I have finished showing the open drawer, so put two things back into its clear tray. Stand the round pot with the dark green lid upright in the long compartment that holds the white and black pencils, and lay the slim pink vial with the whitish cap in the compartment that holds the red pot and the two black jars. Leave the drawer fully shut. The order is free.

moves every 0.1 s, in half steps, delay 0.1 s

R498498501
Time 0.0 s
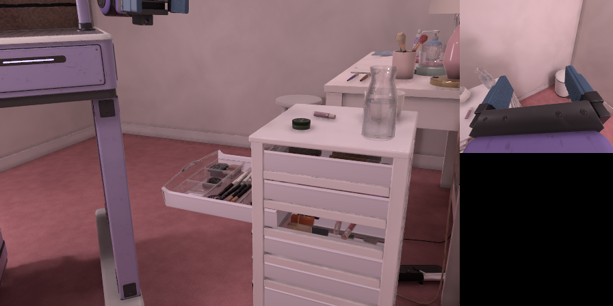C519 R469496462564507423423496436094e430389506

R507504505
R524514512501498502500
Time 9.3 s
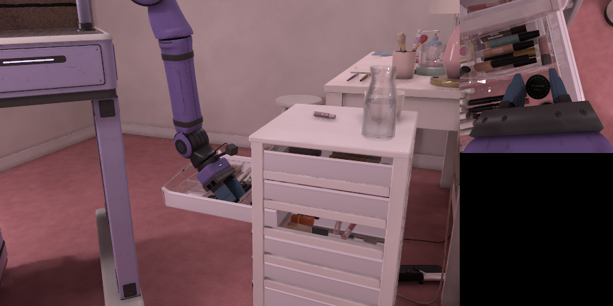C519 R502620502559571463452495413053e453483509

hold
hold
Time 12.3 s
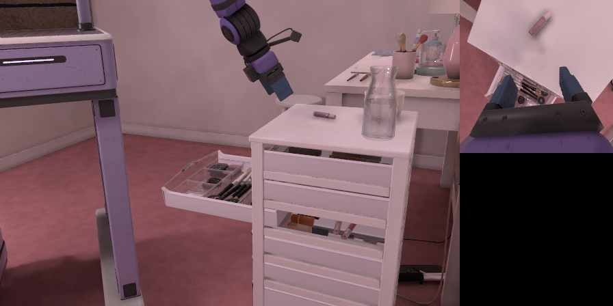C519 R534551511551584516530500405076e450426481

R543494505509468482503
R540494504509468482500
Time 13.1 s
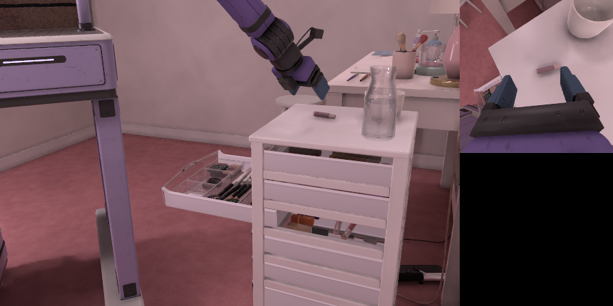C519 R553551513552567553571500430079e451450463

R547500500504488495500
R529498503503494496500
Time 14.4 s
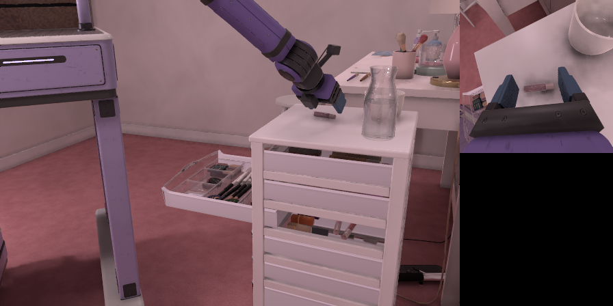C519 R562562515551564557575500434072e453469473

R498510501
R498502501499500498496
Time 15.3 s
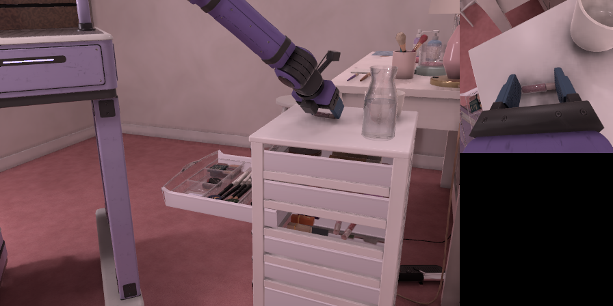C519 R562564515551564557575500433060e453471473

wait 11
R498494501
R496476500
R490456503498502501500
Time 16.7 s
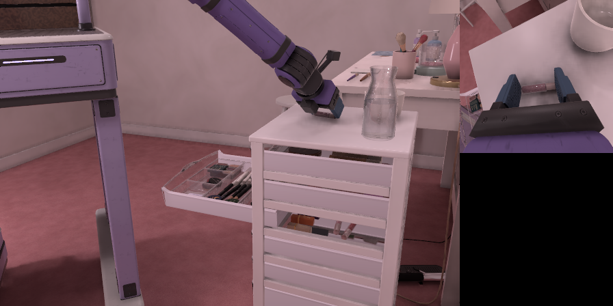C519 R562562515551564557575500433060e453469473

R470446511495506507500
R445452520489510514500
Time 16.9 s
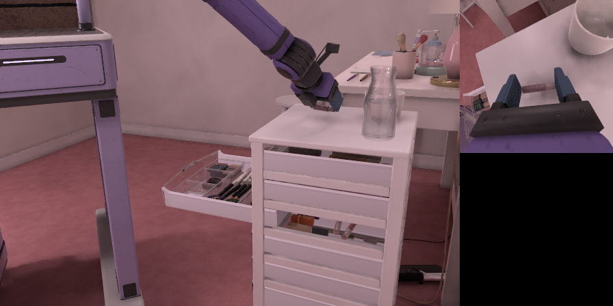C519 R559557516551566555573501432060e453460471

R434472521486514521500
R432492522484516526500
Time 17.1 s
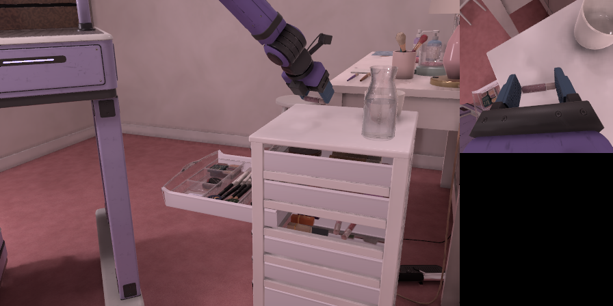C519 R553553518549572549569502428060e453448473

R434502521483518527500
R436502520483520527500
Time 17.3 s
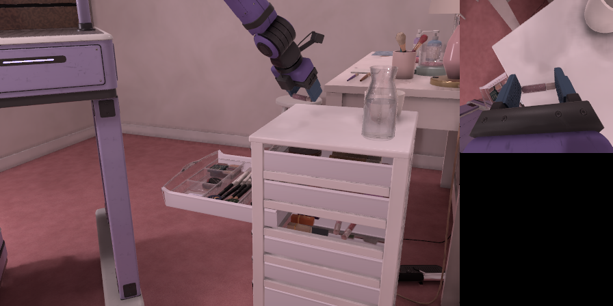C519 R546554520544580541564505423060e453439482

R435502518483520529500
R435502518483520529500
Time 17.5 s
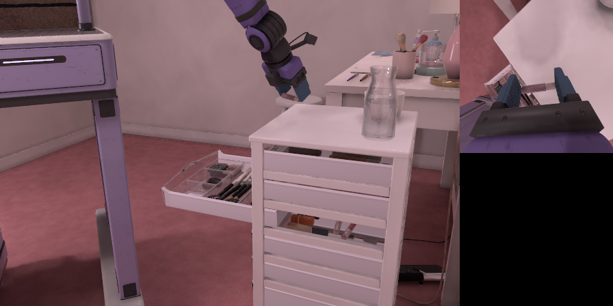C519 R539554522538586534557507418060e452432493

R434500521485522528500
R431500523488522529500
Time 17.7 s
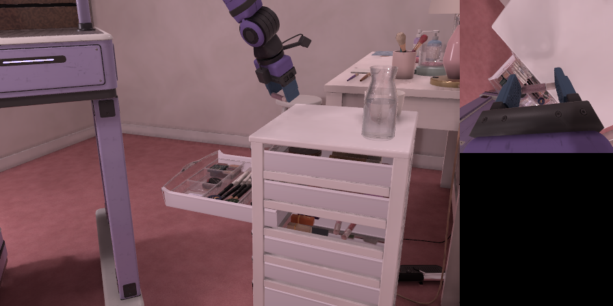C519 R532555524532591526549508413060e451428506

R429500523490524528500
R425500525489526526500e473480595
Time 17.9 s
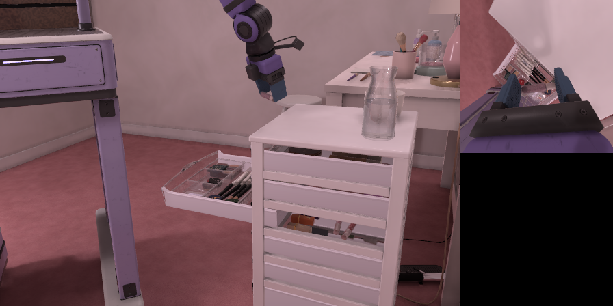C519 R524555526524595521540510409060e448425517

R419504526491526525500e474484584
R415510528494528523500
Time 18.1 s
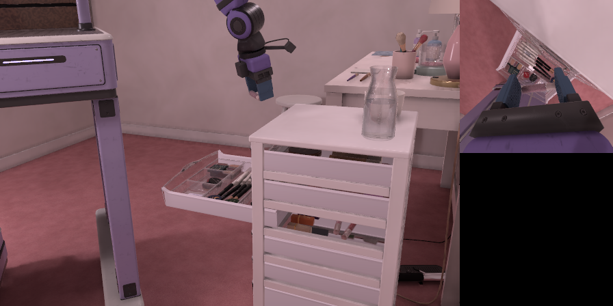C519 R516555529517597516530510405060e445423526

R415520531495530521500
R413532532495532516500
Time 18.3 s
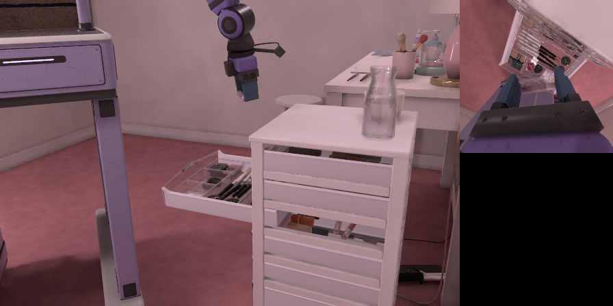C519 R507557532511599513518510402060e443422533

R416546530496536509500
R424558528496536505500
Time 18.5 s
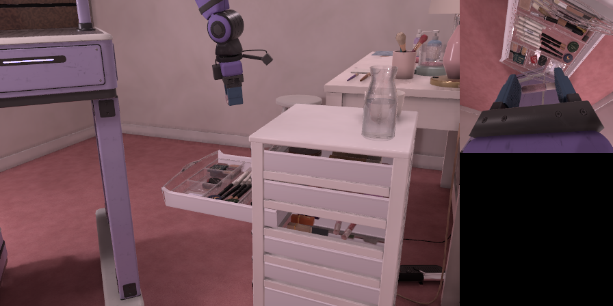C519 R498562536509599510505509401060e441423539

R436568524495536498500
R448576520495536494500
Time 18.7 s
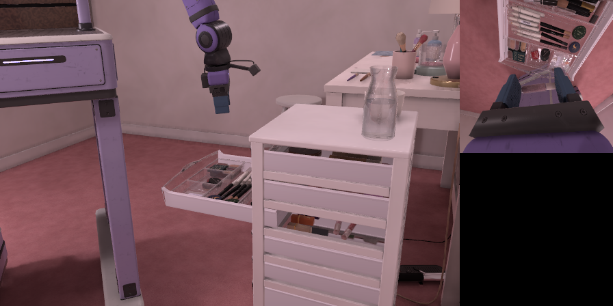C519 R491570539510599507491508401060e440427542

R461580511493534490500
R472580510491532487500
